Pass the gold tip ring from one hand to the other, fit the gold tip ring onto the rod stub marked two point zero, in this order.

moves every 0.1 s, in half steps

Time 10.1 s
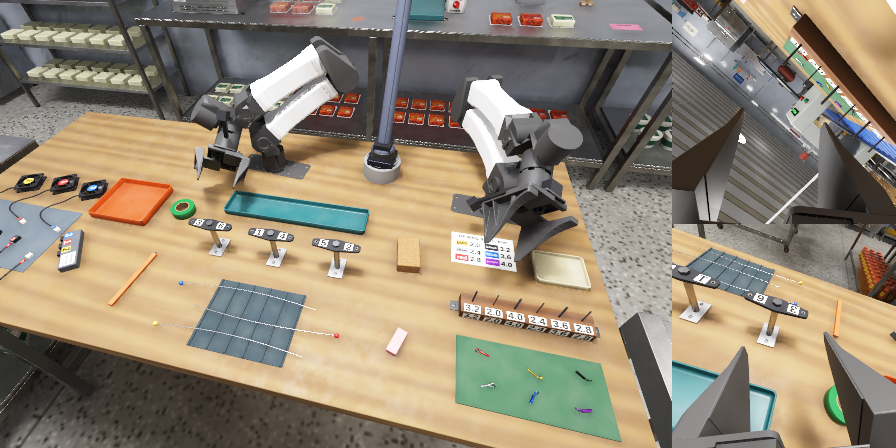C547 R426629399489535407408461496075 L574630349463527411584550481075

hold
R502496498501494506500 L502492498506496501500
R504490496499484516497 L506480495516492505492
R509478485498474526500 L511466487529486507500
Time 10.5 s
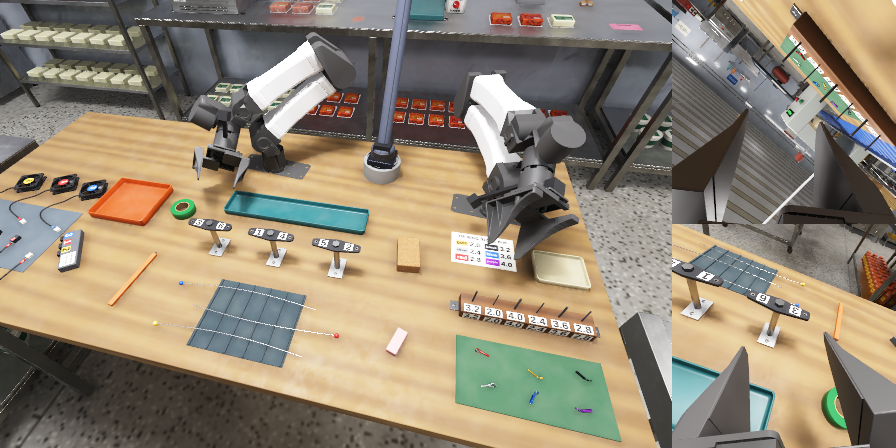C547 R427629399491536407409458492075 L574629348465530411584551484067

R513468471495464537494 L514458479539482511491
R526460452492456545500 L517462464549478510500
R538454430490450549497 L520472450557474507491
R548452413489450551500 L520486434560472503500
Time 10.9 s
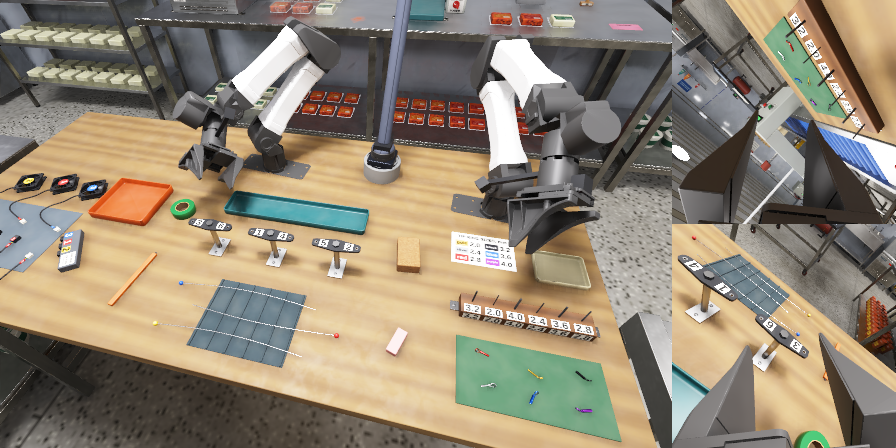C547 R432623390508532406429435472066 L578622341476554419582556513049

R555450399487450551497 L521500422562472496492
R558450390484452548500 L518520412562472492500
R560454384482454544496 L514544406561474488491
R562458382482456542500 L508562407557476483500
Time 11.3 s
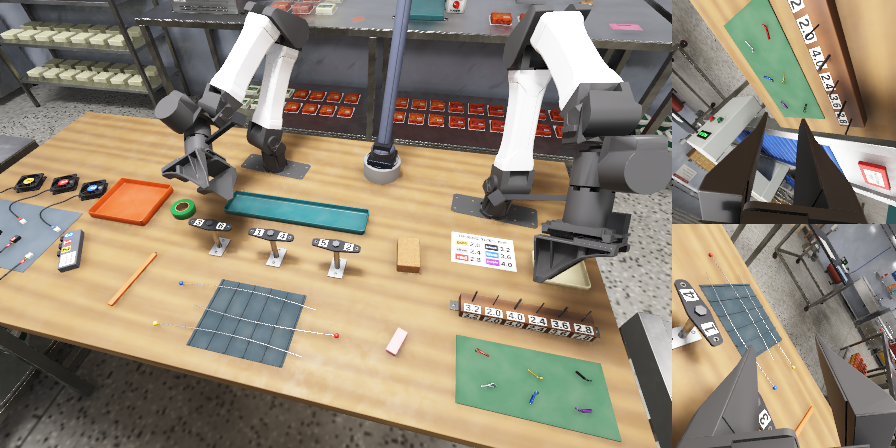C547 R441614371525527407459416464059 L581625324492579439579542544032

R564464382482456542497 L502576411552478479492
R564466382479456540500 L499582424544482480500
R566464384476456540497 L498584438539486482500
R566466384472454541500 L500578456531490485500
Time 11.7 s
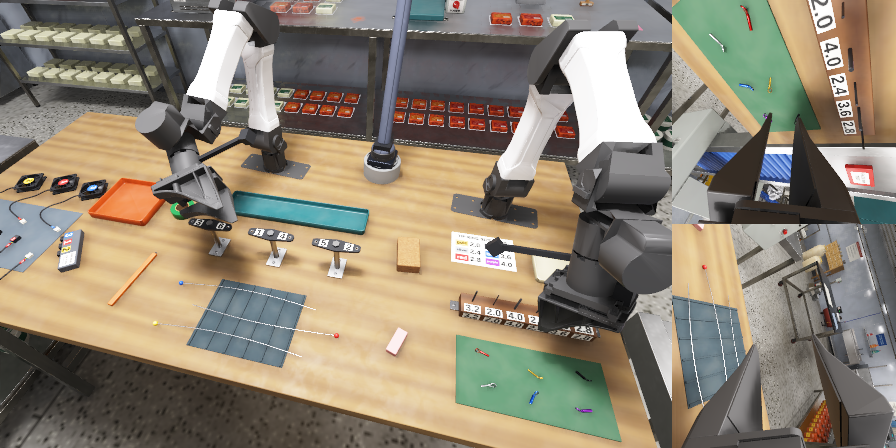C547 R451607350542523412489405470053 L581639311508591460577520560024

R564470384470452541497 L499566468523494488500
R561476392468452541500 L498544482513496493500
R558482402465450539497 L499524494
R549488421463452535500
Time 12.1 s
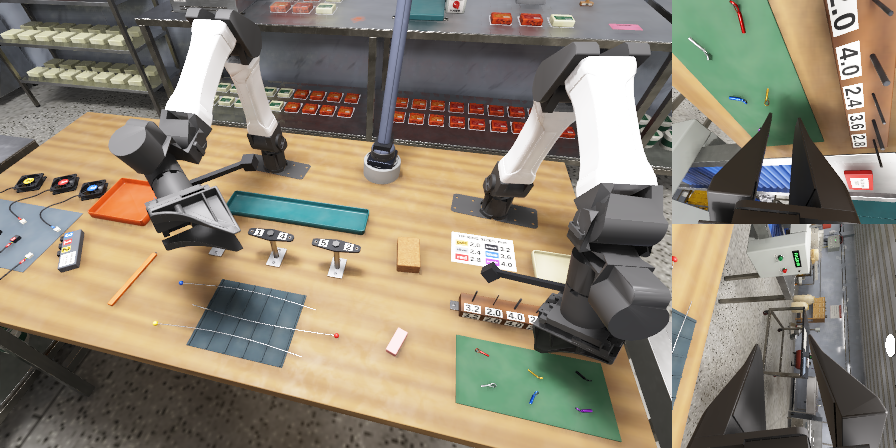C547 R460602334558519421515402488047 L581646308512593467576513563024

R537494440464456529497
R525500464470464523500
R514502481476472518500
R509502489483480512500
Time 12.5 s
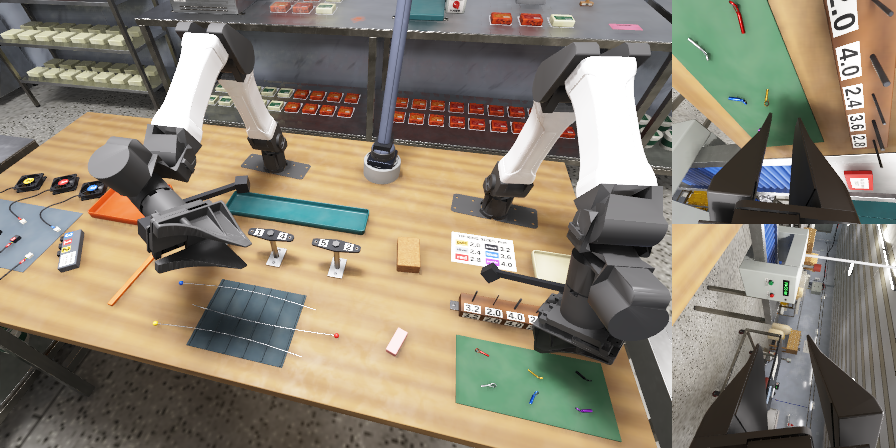C547 R465601326573515433532406513044 L581646308512594467576513563024

R506502495
hold
hold
R502502498500498500500 L498504498502500498493
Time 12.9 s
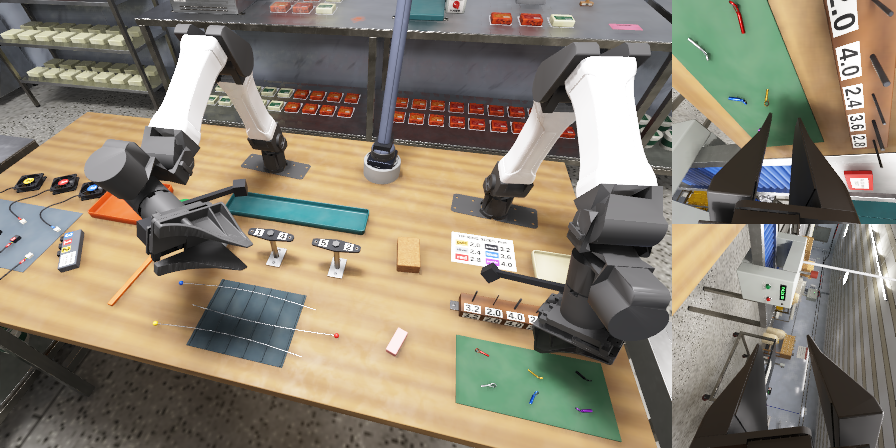C547 R465601325574514435533407517044 L581646308512594467576513563024

L495510490504498496500
L490518483504498496500
L488530475505498491500
L487538471507498489500
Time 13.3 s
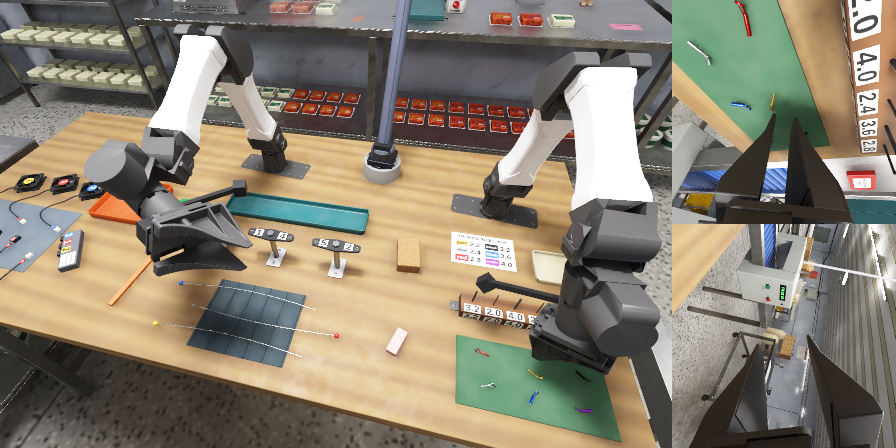C547 R465601325574514435533407517044 L579649305516594469576508564017

L489540471507498489500
L494540474505498491500
L497536486
L500532496504500496500
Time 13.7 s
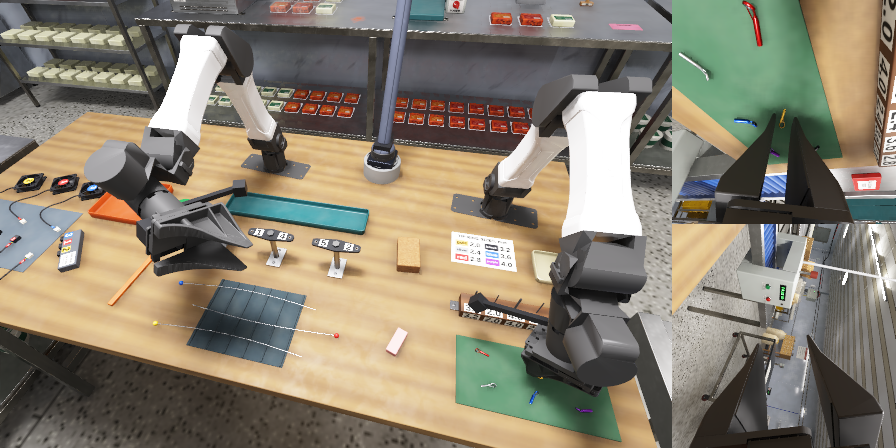C547 R465601325574514435533407517044 L578656301520594472576503565017

L500520500
hold
hold
L500514504502500500493
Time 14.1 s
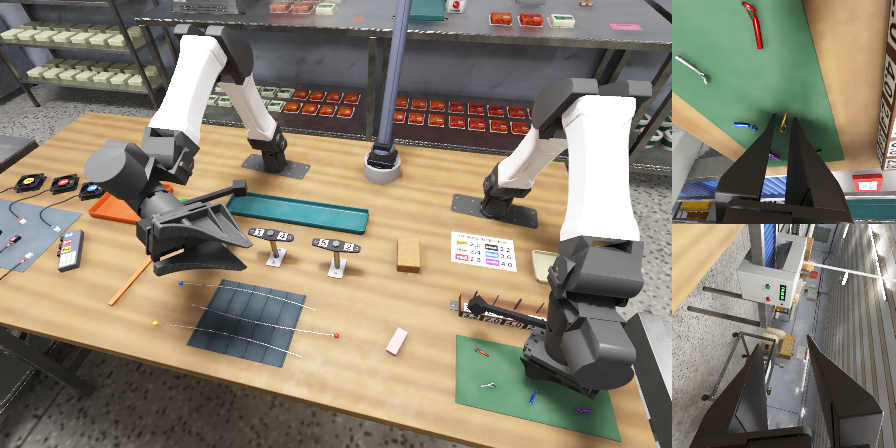C547 R465601325574514435533407517044 L578657301520594472576503565017

L500518504502500500483
L501518506
hold
L499518506
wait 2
L498500504500508504500
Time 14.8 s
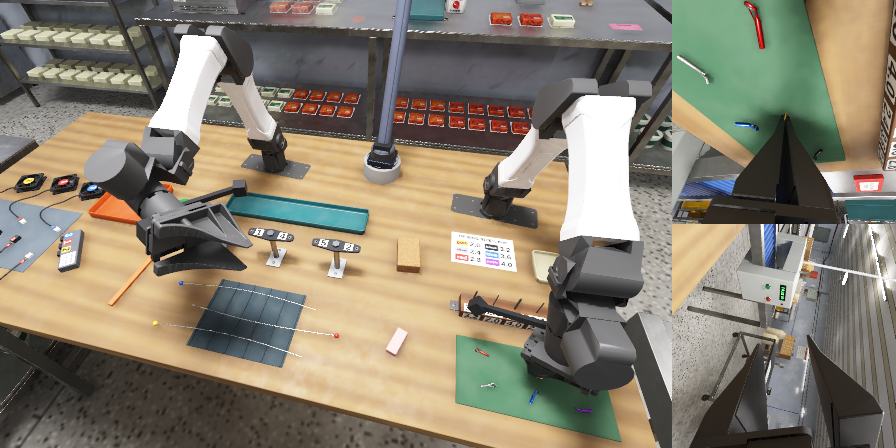C547 R465601325574514435533407517044 L578657301520594472576503565002

L494480501499520510500
L482458502497534516500
L476440502494546523500
L460424504491558529500
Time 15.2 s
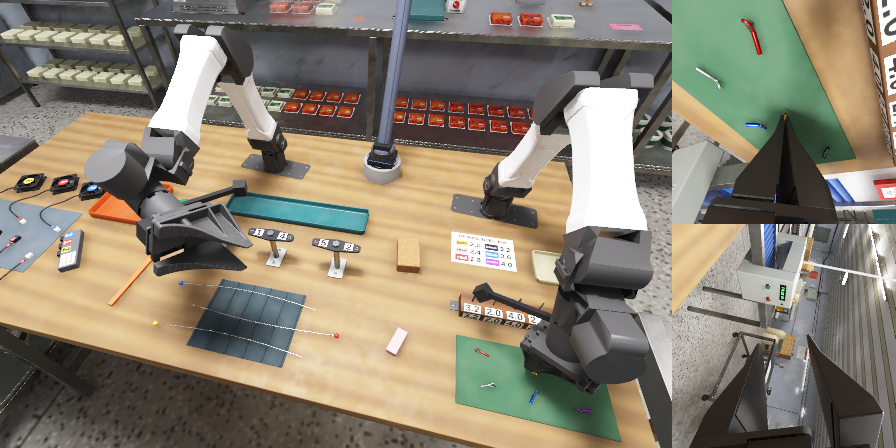C547 R465601325574514435533407517044 L576652302507595470585509551002

R504502500498498500500 L444412501485566531500
R514504497492492505500 L428410504481572532500
R526510494485484507500 L420412509477572530500
R551518487477480510500 L411416514475574530500
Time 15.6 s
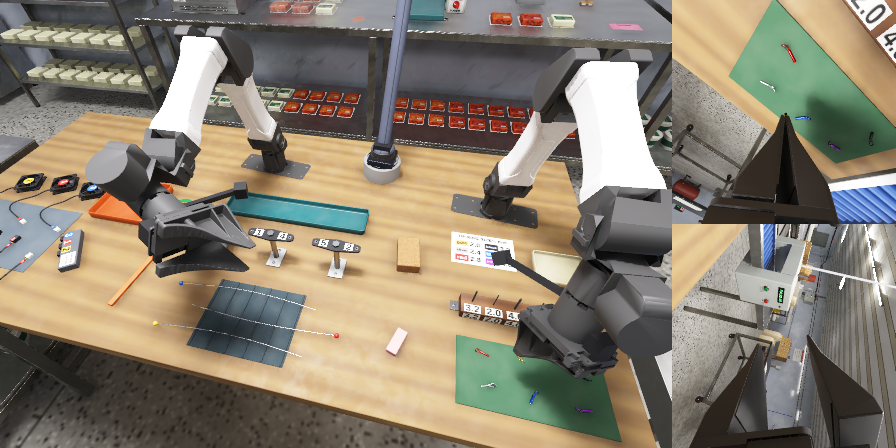C547 R466601325576514436534408520044 L567640302480592465595527517002

R573524481473478510500 L401420517472574529500
R592524478473476510500 L399424517468572529500
R602524473473478510500 L401430517464570529500
R608526472473478508500 L405438517460568530500
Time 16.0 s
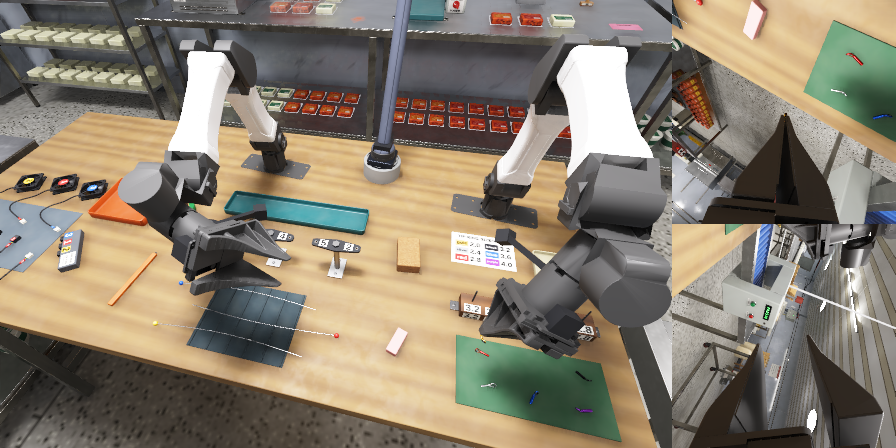C547 R478606322582510444535414537044 L550627305450580467586542472002

R612528470474480506500 L409444516458568530500
R612528470474480506500 L417452515457566530500
R610528470474482506500 L427464515454564528500
R604524473474482506500 L441476513456558528500
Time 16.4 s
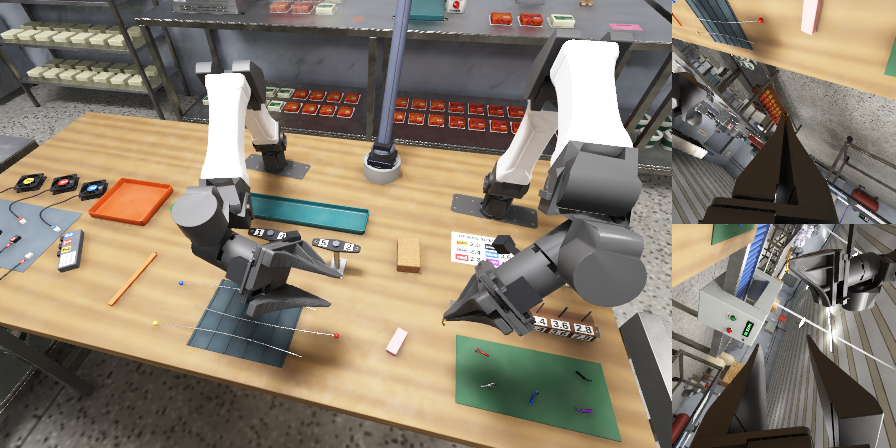C547 R499611316589505454533424556044 L534618308423559476555542428002

R592522476476482504500 L455486510460550526500
R574516479478484504500 L469490509468540521500
R557510483480486502500 L480496506473530516500
R537506491486490501500 L488500503483520510500
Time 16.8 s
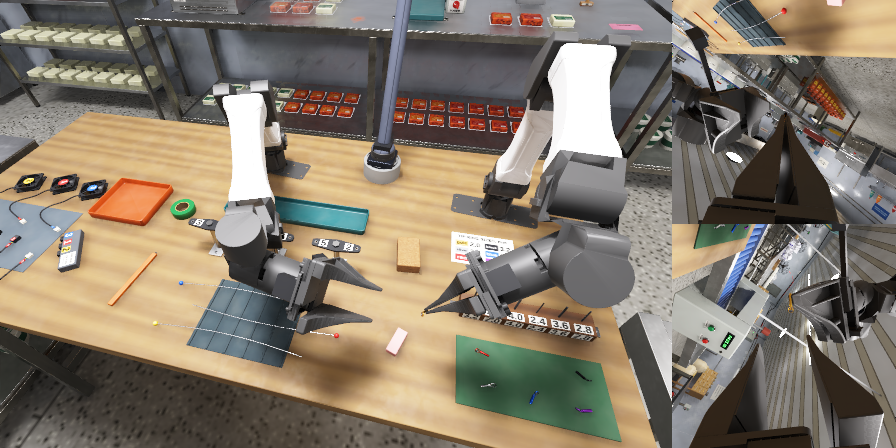C547 R512613312593502462529433568044 L528616309411544486529531409002

hold
L496506502498504502500
hold
hold
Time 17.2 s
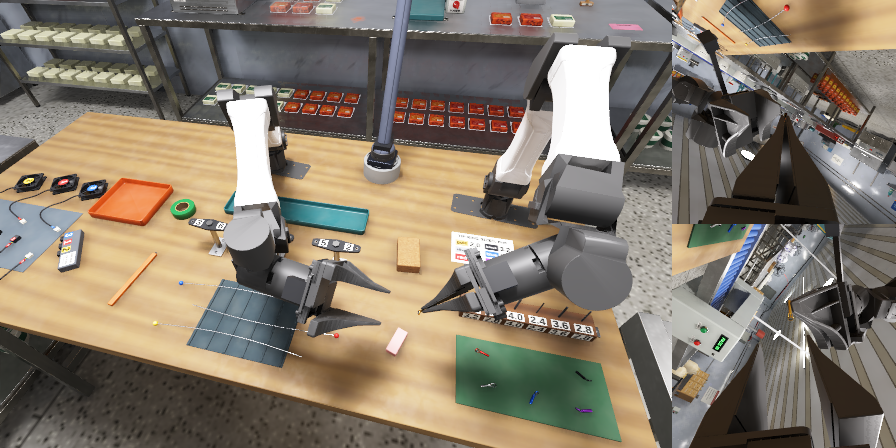C547 R514613312593501464528435570044 L527616310410542488525528407002

R514492501502502498478
R526484500508506497500
R536482499514510495500
R542484496516512495500
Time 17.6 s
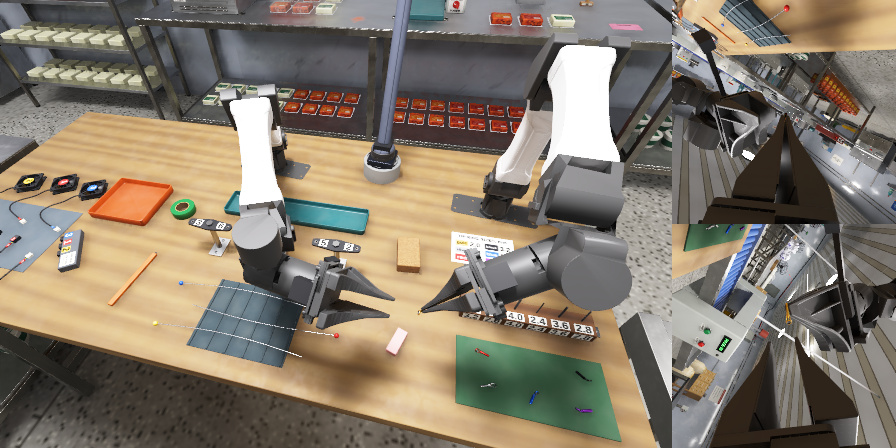C547 R518613312592502461529431566022 L527616310410542489525528407002

R541494492518512496500
R537504491518510496500
R531504489512506497500
R525504490
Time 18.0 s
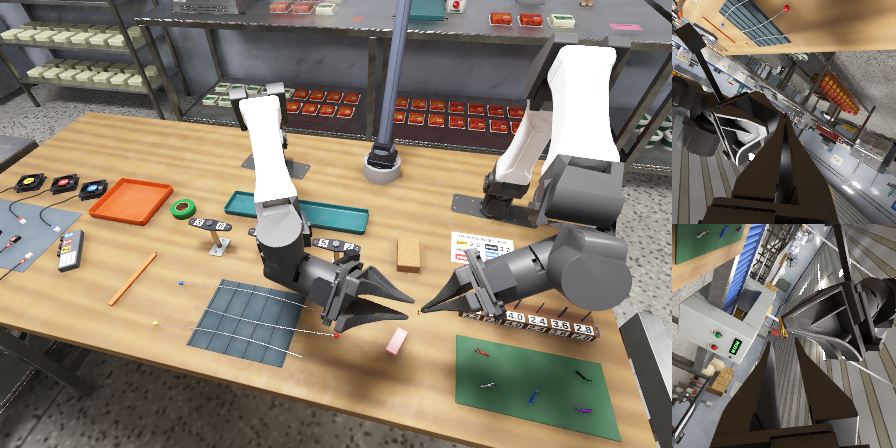C547 R524613310590504456531424558022 L527616310410542488525528407002

R517508492
hold
hold
hold
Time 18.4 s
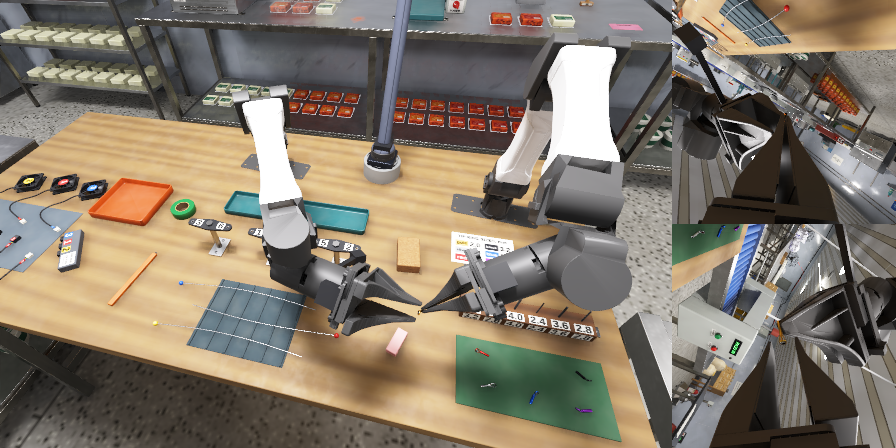C547 R526613309590503456531424557022 L527616310410542489525528407002

R506510495502496502494
R505512493500490502500
R512510495
R516508499
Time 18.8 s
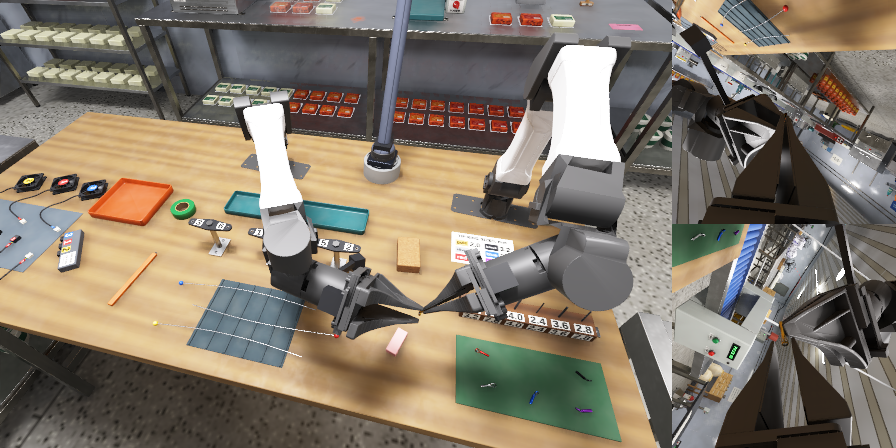C547 R527613309591504459529425559016 L528616309410542488525528407002

R510508497
hold
R508508499
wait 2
R510508499
R512508499500500500484
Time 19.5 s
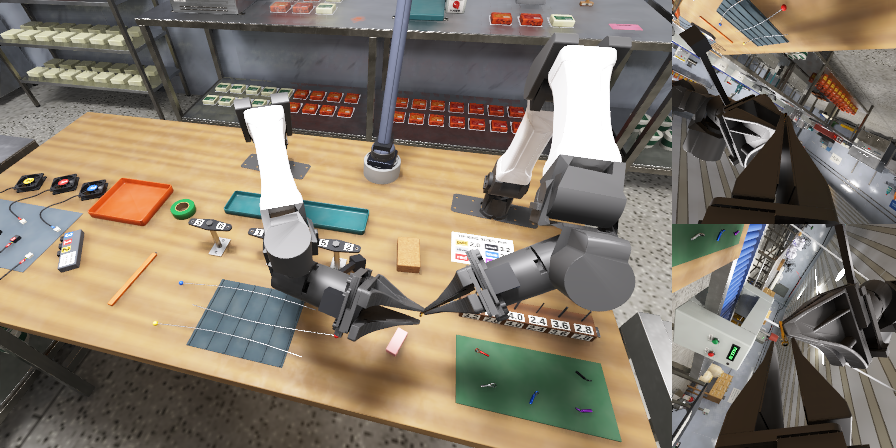C547 R527613308591504460529424559016 L528616309410542488525527407002

hold
hold
hold
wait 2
L495502507502504502520
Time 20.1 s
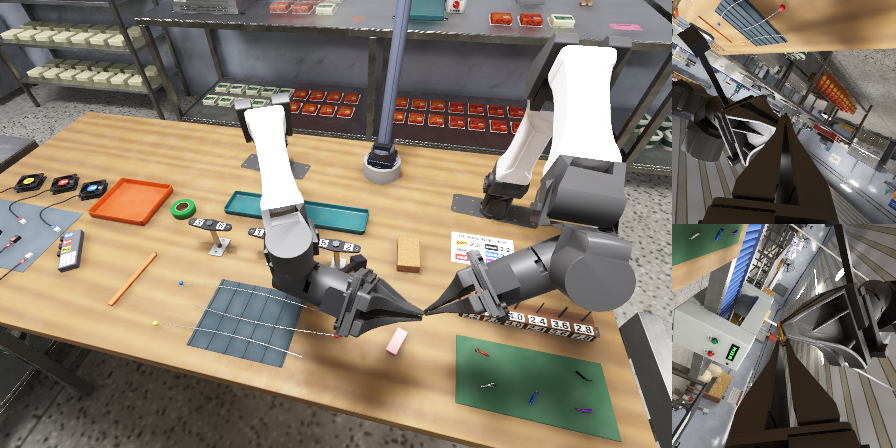C547 R527613308591503460529425559006 L528616309410542487526527407002

hold
hold
hold
L503500506502500498506
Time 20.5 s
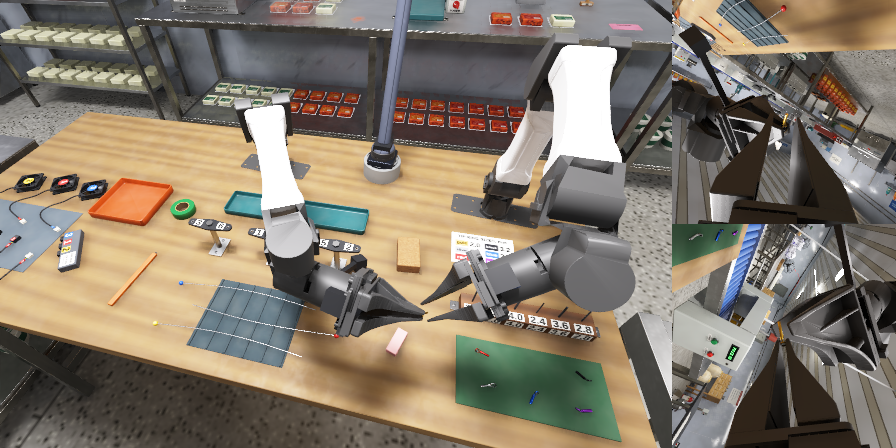C547 R528613308591503460529425559006 L528616309410542488526528407022

L515496507501496494500
R510512503499502506500 L535496509501490486506
R515514511493506515500 L559496511498486480500
R524518524488510521500 L585502510498482474500
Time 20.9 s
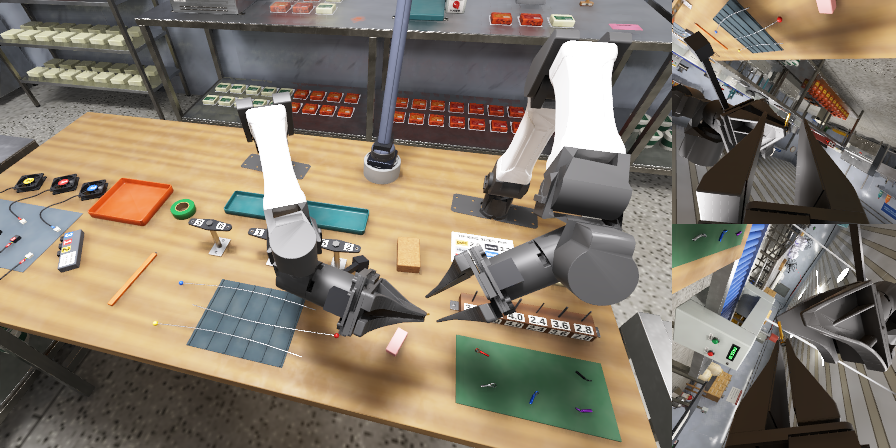C547 R529614309591506459532426560006 L533616310414548484532527409034

R539516535484510526500 L607514510499480468500
R554510539484510526500 L616530514501480466500
R566508540484508526500 L620540517503482464500
R572512544484508526500 L618548520505484463500
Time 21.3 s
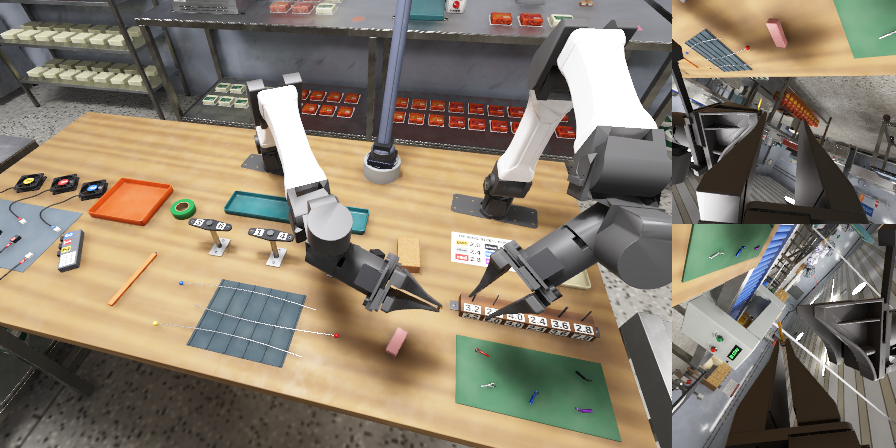C547 R536618314587514453544436563006 L549619311425562476545520413034

R574516544486506525500 L616550518507486463500
R576522543486504525500 L608552516507486461500
R576526541486504525500 L598550515508488459500
R576526541486502527500 L577544511511490461500
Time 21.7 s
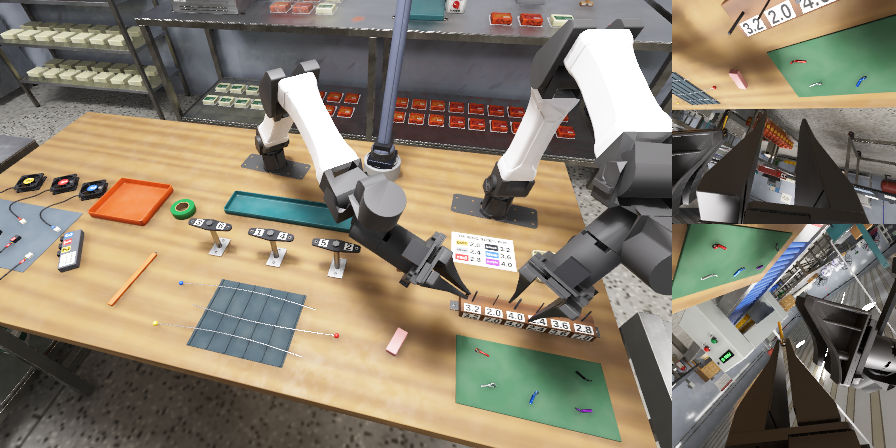C547 R551622321582524448556451566006 L570629314446580473557510418034

R576522541486502527500 L553532507509492467500
R578522539485500529500 L531524505510494475500
R578530537483500534500 L518514502
R569538532481500538500
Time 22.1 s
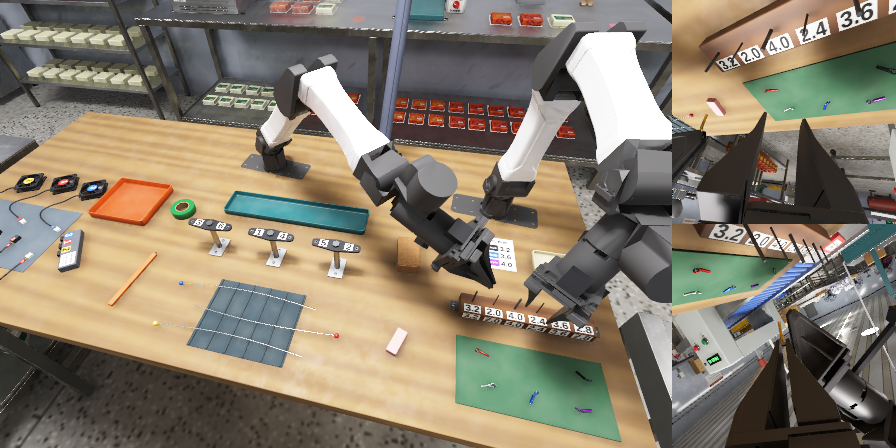C547 R564625328577533445564467570006 L577634315461588475561505421034

R555542527481498538500
R538540521485498535500
R526534516489498529500
R515524507492498521500
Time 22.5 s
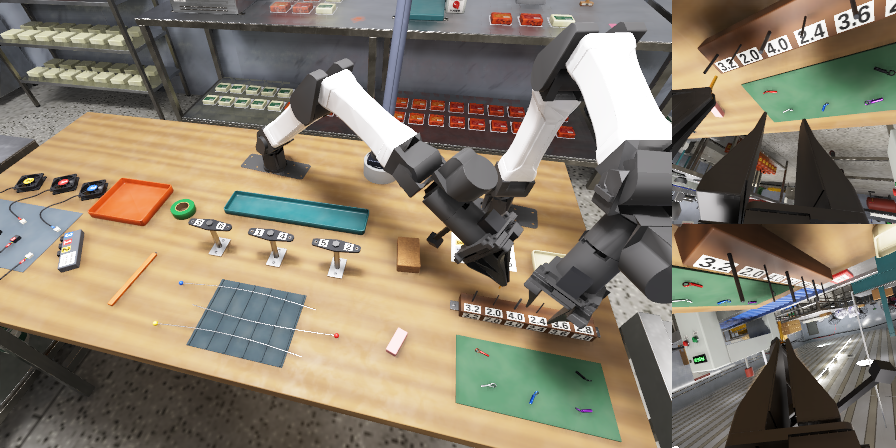C547 R571632332569543442568487572006 L578634315461588474561504421034

hold
hold
hold
R502502500494498501500
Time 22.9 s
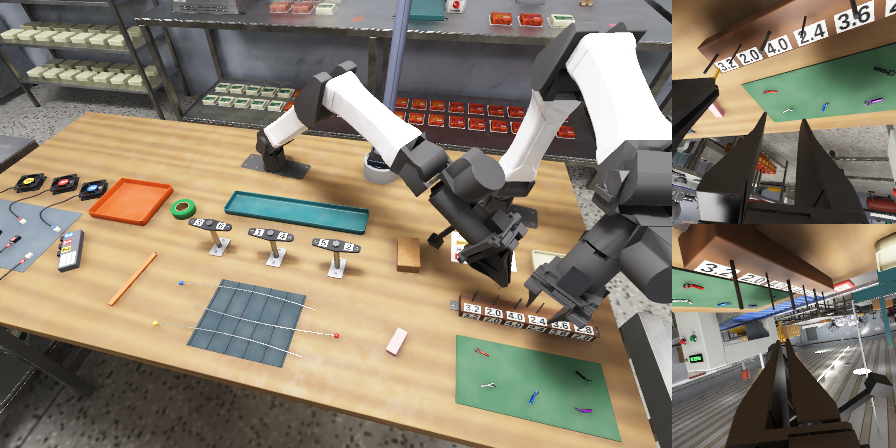C547 R572633332568545442568492573006 L578634315461588475561504421034

R504502498488496499500
R500516496
R498526496
R500516498496500500500
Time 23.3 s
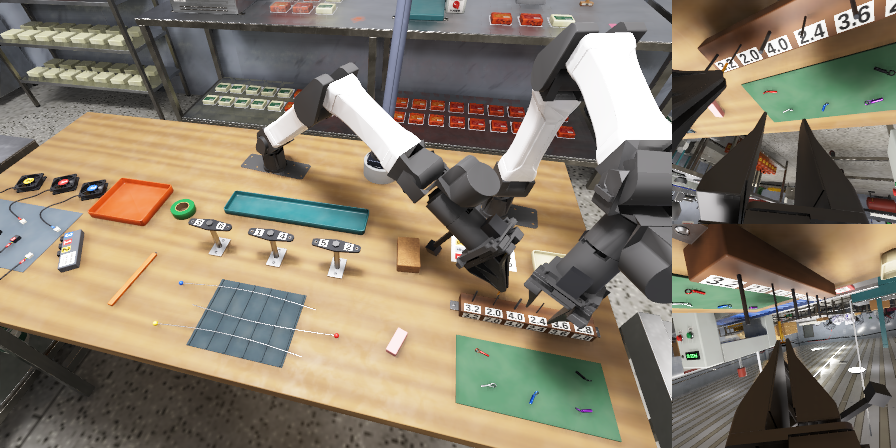C547 R572636332569542441567495574006 L578634315461588475561504421034

R504504500
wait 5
R502492498496500498500
R502480498494500497500
R500478496
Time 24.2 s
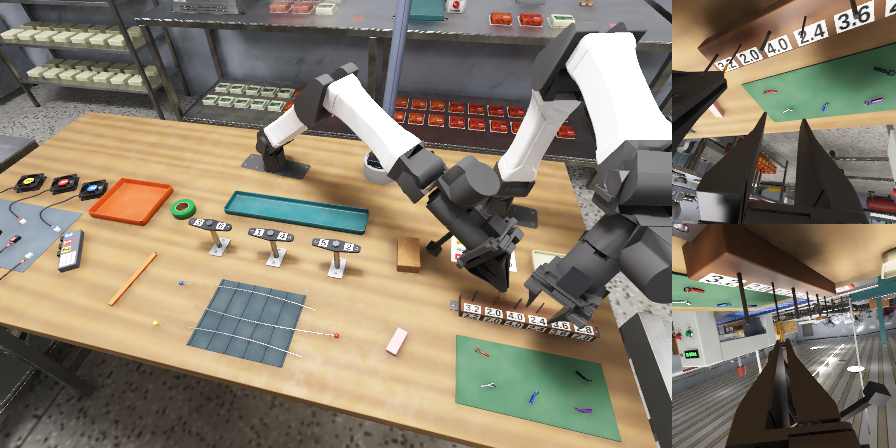C547 R573635332569541441566496575006 L578634315461588475561504421034

hold
hold
R502486500
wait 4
R502496498498500498500
R502506498500500500500
R504516502500500502500
R502524502502500504500
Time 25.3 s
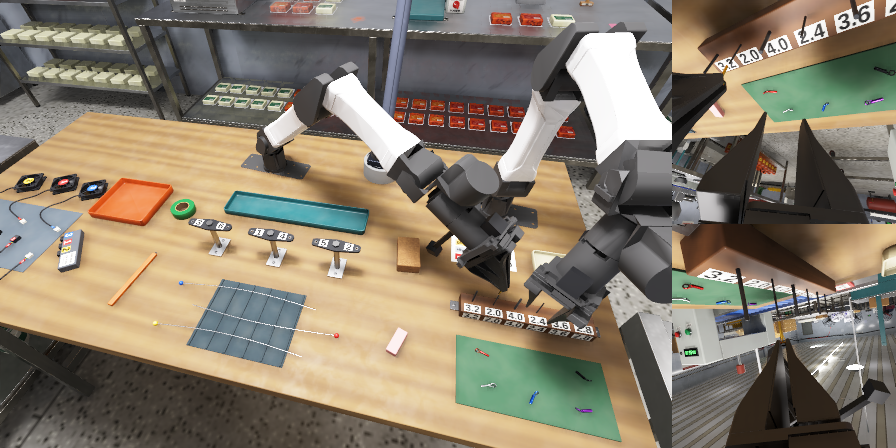C547 R572635331569541441566496575006 L578634315461588475561504421034

R500524498
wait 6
R500520500
hold
R500522500
hold
R500522502
hold
hold
hold
hold
hold
R495530507505500506507
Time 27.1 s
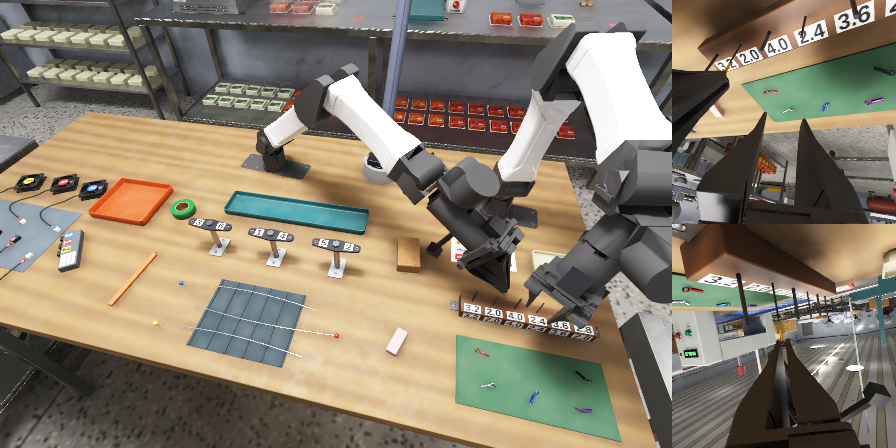C547 R573636331569541441566496575006 L578634315461588475561504421034

R491540511507500507500
R483560514511500511500
R482574518513502513500
R480586526518500517507
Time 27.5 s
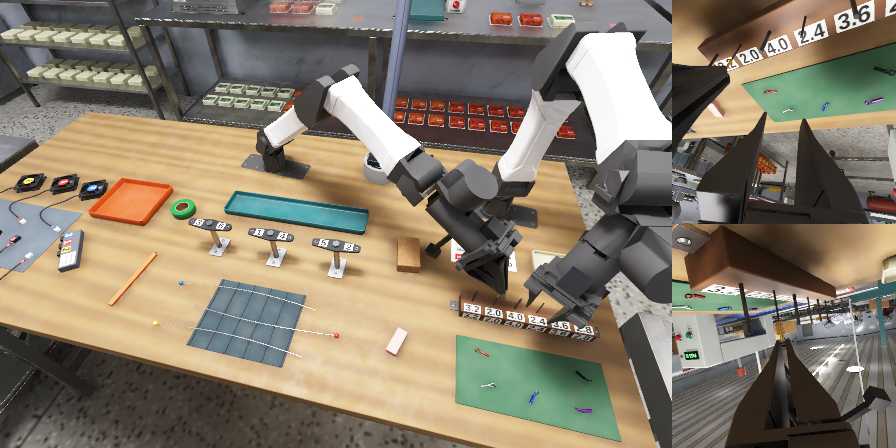C547 R573638332569542441566496575006 L578634315461588475561504421034

R472598527522502520500
R471610531522500522500
R465622531522500526500
R465630539527500528500
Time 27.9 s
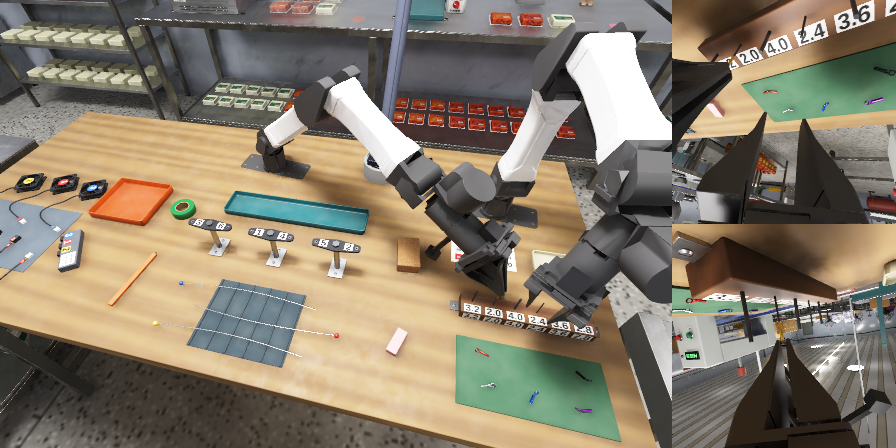C547 R572639332569541441567496574006 L578634315461588475561504421034

R457634540531502529500
R454640542531500531500
R454646546531498535500
R454650548533500535500
